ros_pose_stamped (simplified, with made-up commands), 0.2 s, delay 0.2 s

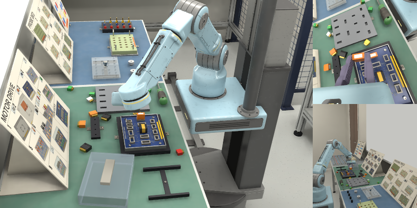R 417 296 108, -11 -77 -63, -99 15 -1, 27. Base. Camera 562 1447 852, -16 -83 -54, -99 16 4
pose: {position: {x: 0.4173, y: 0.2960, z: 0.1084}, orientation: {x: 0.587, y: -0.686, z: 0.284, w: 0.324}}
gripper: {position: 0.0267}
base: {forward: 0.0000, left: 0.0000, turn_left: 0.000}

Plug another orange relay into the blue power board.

pose: {position: {x: 0.3851, y: 0.3240, z: 0.0704}, orientation: {x: 0.604, y: -0.611, z: 0.362, w: 0.362}}
gripper: {position: 0.0000}
